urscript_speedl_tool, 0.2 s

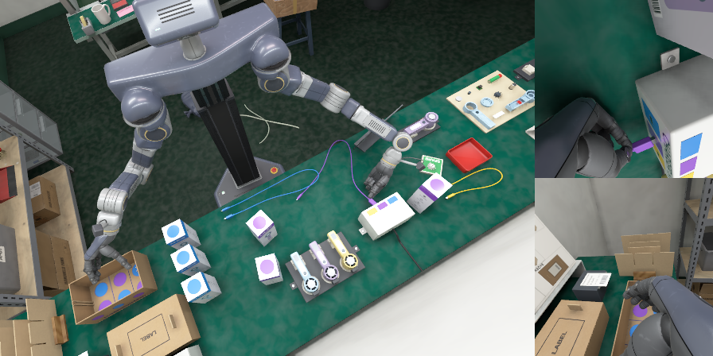R -597 864 114, 26 71 -66, -93 0 -36, 93, tips 15 -7 124, 21 101 125, 3 100 125, -13 101 122, -27 98 106. L 281 1072 412, -64 9 -77, -8 -100 -5, 0, tips 14 -45 122, 17 -51 124, 6 -43 71, -10 -40 63, -21 -39 57. Base. Camera 1111, -11 90 43, 99 12 0

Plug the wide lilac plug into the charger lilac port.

speedl(in_tool([0.000, 0.000, 0.000, 0.00, 0.00, 0.00]), a=5) # right
rq_move(8) # right
set_thumb([0.000, 0.000, 0.000]) # right
set_index([0.000, 0.000, 0.000]) # right
set_middle([0.000, 0.000, 0.000]) # right
set_ring([0.000, 0.000, 0.000]) # right
set_little([0.000, 0.000, 0.000]) # right
speedl(in_tool([0.010, 0.005, -0.007, 0.00, 0.00, 0.00]), a=5) # left
rq_move(255) # left
set_thumb([-0.003, 0.005, 0.009]) # left
set_index([-0.002, -0.008, 0.006]) # left
set_middle([0.000, 0.000, -0.007]) # left
set_ring([0.000, 0.000, -0.006]) # left
set_little([0.000, 0.000, 0.000]) # left
set_base([0.000, 0.000, 0.00])
